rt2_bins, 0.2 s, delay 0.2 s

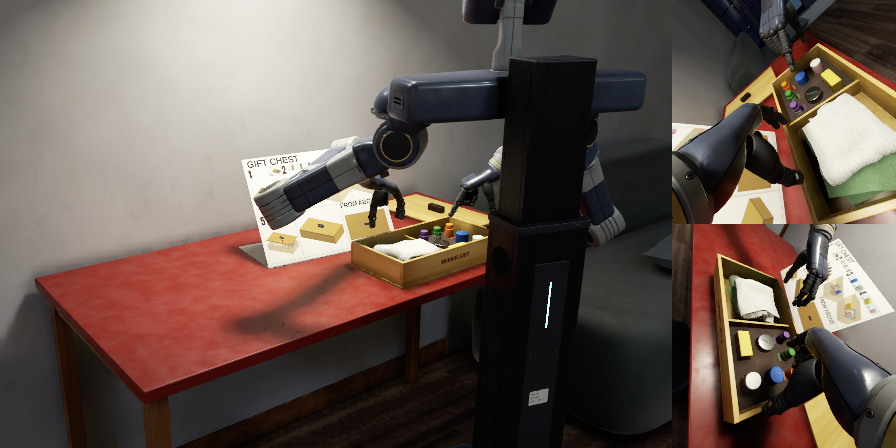R 384 -158 878, 2 5 -100, 35 94 6, 71, tips 15 -12 123, 16 105 124, 6 44 75, -10 40 66, -21 39 60. L 424 83 877, 2 -6 -100, -33 94 -6, 82, tips 15 2 124, 24 -95 125, 7 -95 125, -10 -40 66, -21 -39 59. Base. Camera -1209 824 1452, 89 -33 -31, -34 -94 0

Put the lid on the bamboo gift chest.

0 128 129 128 128 128 128 65 128 128 128 128 128 128 128 128 128 128 128 128 128 128 128 128 129 128 128 128 128 36 128 128 128 128 128 128 128 128 128 128 128 128 128 128 128 123 121 138
